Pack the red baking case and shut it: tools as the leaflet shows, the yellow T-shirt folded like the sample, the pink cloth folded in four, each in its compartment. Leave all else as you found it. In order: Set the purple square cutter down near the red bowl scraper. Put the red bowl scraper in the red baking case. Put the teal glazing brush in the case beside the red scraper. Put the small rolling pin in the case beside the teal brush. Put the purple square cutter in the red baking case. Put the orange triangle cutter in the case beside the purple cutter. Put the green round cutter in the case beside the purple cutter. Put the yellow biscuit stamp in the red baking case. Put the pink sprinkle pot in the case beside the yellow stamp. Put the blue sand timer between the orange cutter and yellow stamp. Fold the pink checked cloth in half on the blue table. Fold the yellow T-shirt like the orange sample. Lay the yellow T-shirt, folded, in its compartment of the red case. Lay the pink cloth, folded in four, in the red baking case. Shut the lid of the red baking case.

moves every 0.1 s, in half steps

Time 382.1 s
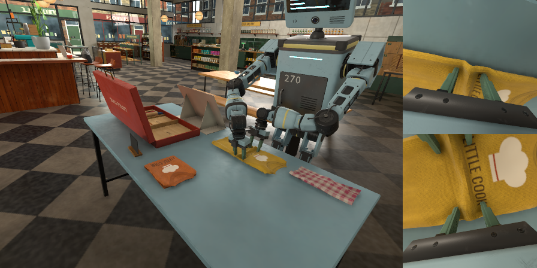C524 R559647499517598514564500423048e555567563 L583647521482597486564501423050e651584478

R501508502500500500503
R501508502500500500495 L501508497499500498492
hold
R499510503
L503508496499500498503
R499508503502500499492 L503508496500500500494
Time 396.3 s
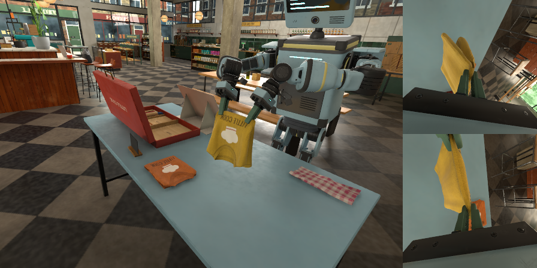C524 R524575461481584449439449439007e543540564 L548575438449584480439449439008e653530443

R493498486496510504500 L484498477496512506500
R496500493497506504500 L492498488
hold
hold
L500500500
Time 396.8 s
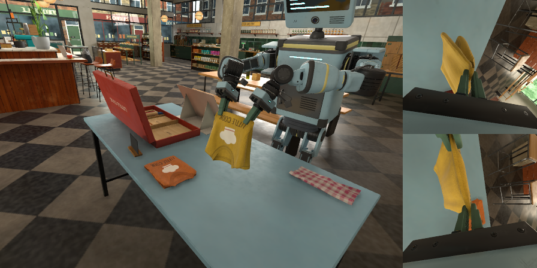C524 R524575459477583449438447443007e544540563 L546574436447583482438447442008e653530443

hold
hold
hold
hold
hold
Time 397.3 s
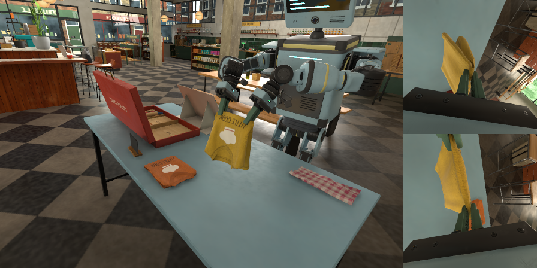C524 R524575459477583449438447442007e543540563 L546575436447583481438447442008e653530443

hold
hold
hold
hold
hold
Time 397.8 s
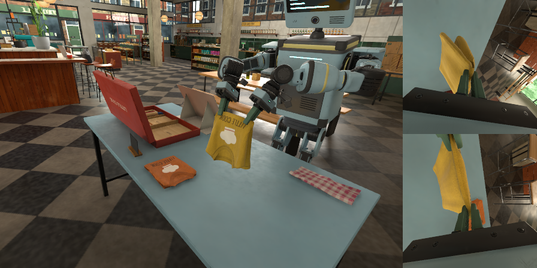C524 R524575459477583449438447442007e543540563 L546575436447583481438447442008e653530443

hold
hold
hold
hold
hold
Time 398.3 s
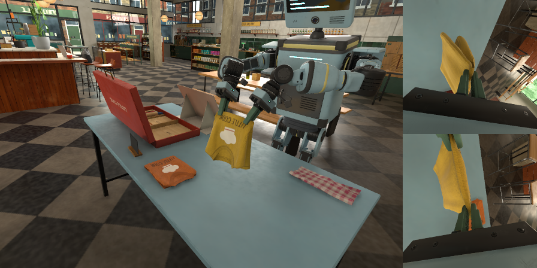C524 R524575459477583449438447442007e543540563 L546575436447583481438447442008e653530443

hold
hold
hold
hold
hold
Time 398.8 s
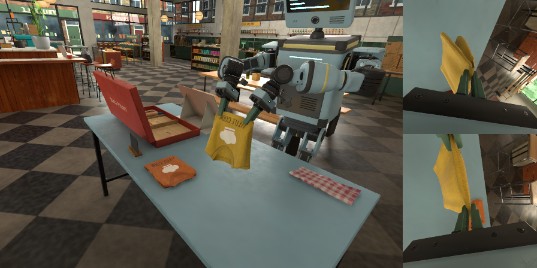C524 R524575459477583449438447442007e543540563 L546575436447583481438447442008e653530443

hold
hold
hold
B500499500
B500496500
B500493500
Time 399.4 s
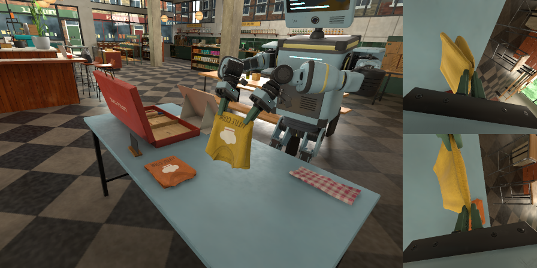C524 R523575460477583449438447442007e543540564 L546575436447583482438447442008e652530444

B500491499
B500489499
B500486499
B500484499
B500481499
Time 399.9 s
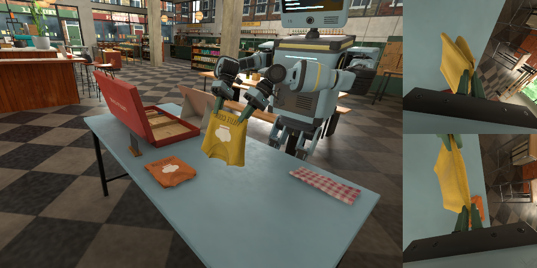C524 R519575464477583449438447443007e538540569 L542575441447583482438447442008e647530449

B500479499
B500477499
B500475499
B500473499
B500471499
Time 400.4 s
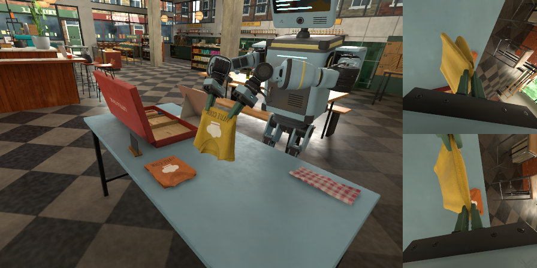C524 R510575474477583449437447443007e530540579 L533575451447583482438447442008e638530459

B499470498
B499468498
B500467498
B500465499
B500464498
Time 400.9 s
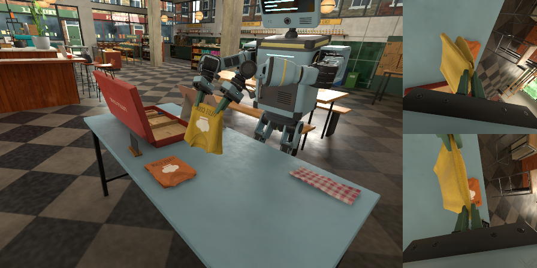C524 R497575490476583449437447443007e518540593 L519574466447583482437447443008e625530472

B500463498
B500462498
B500461498
B500461498
R500500500 B500461498
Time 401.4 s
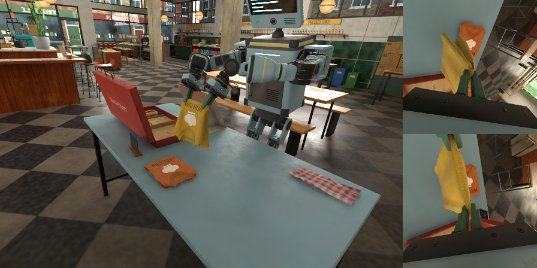C524 R482575507476583449436447444007e504540610 L504574483446583483437447443008e610530488

B500461498
B500460498
B500460498
B500461498
B500462498
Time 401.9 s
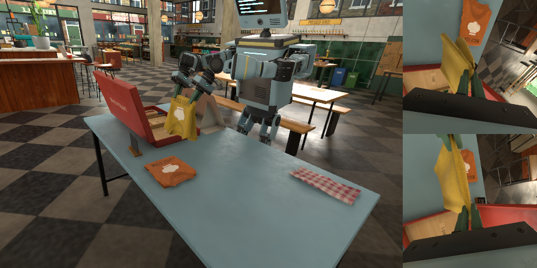C524 R467575524476583449436447444007e490540627 L489574500446583483436447444008e595530504

B500462498
B500463498
B499464498
B499465499
B500466499
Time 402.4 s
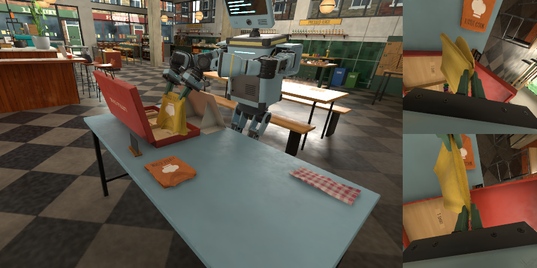C524 R453575541475583450436447445007e477540643 L475575517446583483436447444008e581530520

B500467498
B500469498
B500471499
B500472499
B500474499
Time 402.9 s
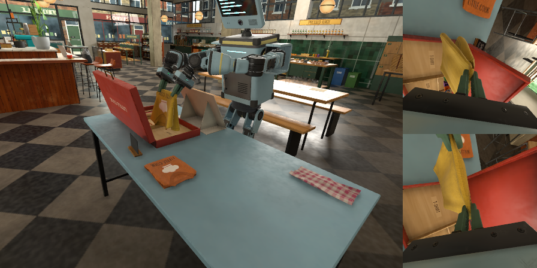C524 R443575553475583450435447445007e466540657 L464575529446583484436447445008e570530533

B500476498
B500479499
B500481499
B500483499
B500485499
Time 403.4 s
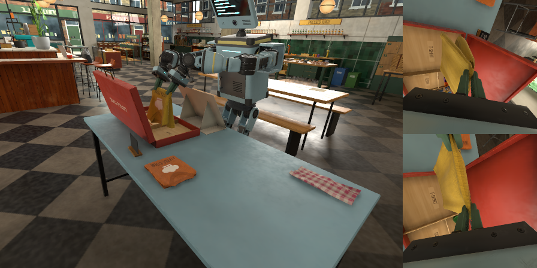C524 R434575564475583450435447445007e458540666 L455575539446583484435447445008e562530542

B500487500
B500490500
B500493499
B500495499
hold
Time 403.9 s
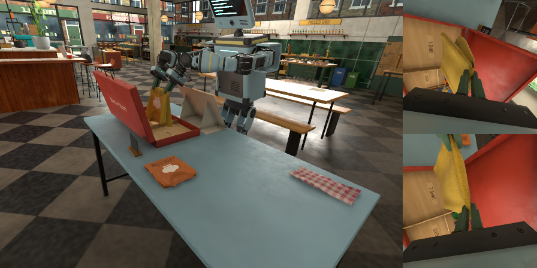C524 R430575568475583450435447445007e455540670 L452575543446583484435447445008e558530546

hold
hold
hold
hold
hold
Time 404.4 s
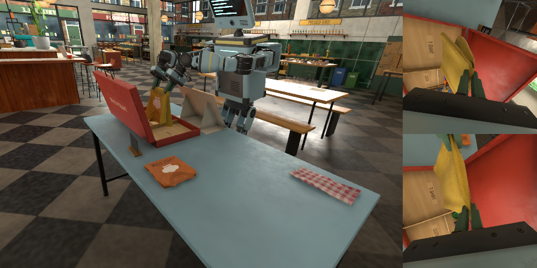C524 R430575568475583450435447445007e455540670 L452575543446583484435447445008e558530546

hold
hold
hold
hold
Re493474504
Re489454505
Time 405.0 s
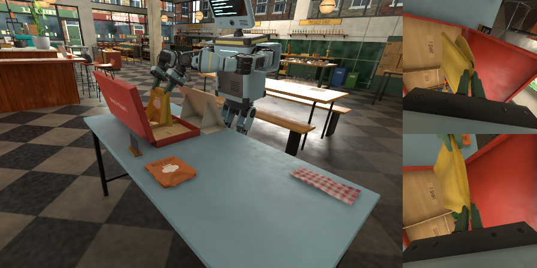C524 R430575568475583450435447445007e454538671 L452575544446583484435447445008e558530546

Re491450504
Re495454503
Re496452502
R498498501e499452498
Re503454496
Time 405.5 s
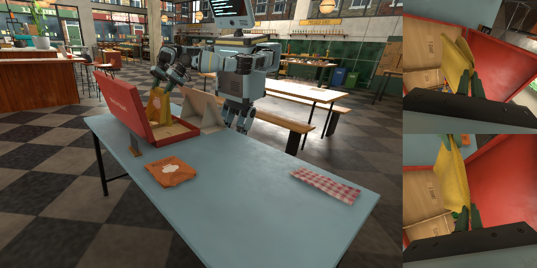C524 R430575568475583450435447446007e453524671 L452575544446583484435447445008e558530546

Re504452496
Re508454494
Re509456491
Re513454489
Re514458488
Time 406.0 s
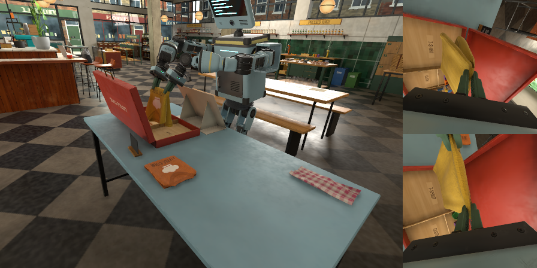C524 R431575568475583450435447446007e455512669 L452575544446583484435447445008e558531546

R498496501e516458487
Re520460486
Re521464485
Re522466482
R500500500501500502500e518474487
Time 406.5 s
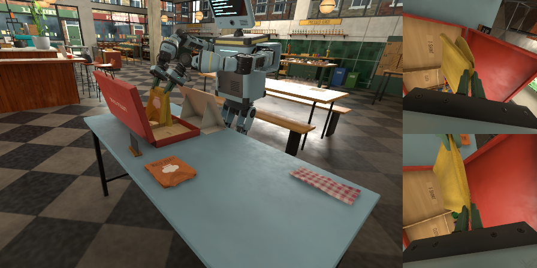C524 R430575568475583450434447446007e461501665 L452574544446583484435447445008e558530546

Re510486493
R500498500
hold
hold
hold
Le500490500
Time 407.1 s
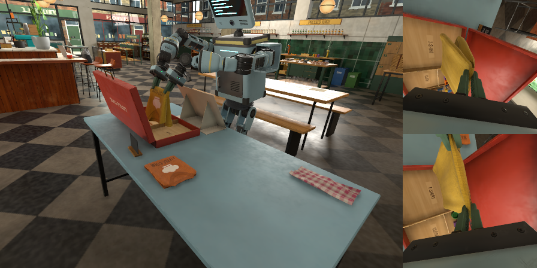C524 R430575568474583450435447445007e462500664 L452575544446583484435447445008e558530546

Le500472500
L498498501e498458501
Le496454502
L501500502e497454504
Le496454506
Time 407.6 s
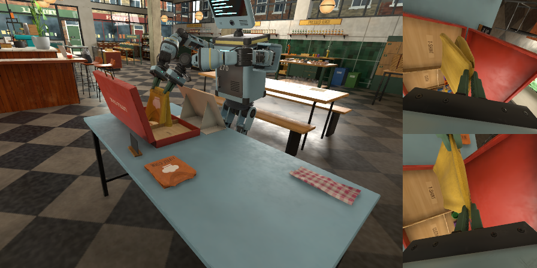C524 R430575568475583450435447445007e462500664 L452575544446583484435447445008e558520546

Le494454510
Le493458513
L498498501e492458515
L498498501500502500500e491458518
L501502502e489462519
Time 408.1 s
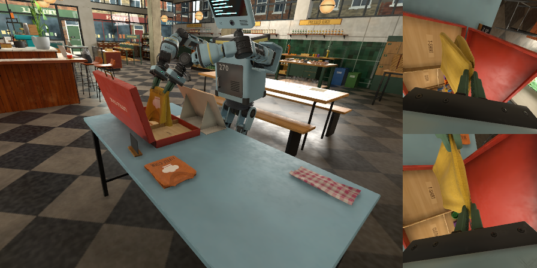C524 R430575568474583450435447445007e462500664 L452574544446583484435447445008e555508550

Le488462521
Le488464524
L498498501e489474519
Le496486509
hold
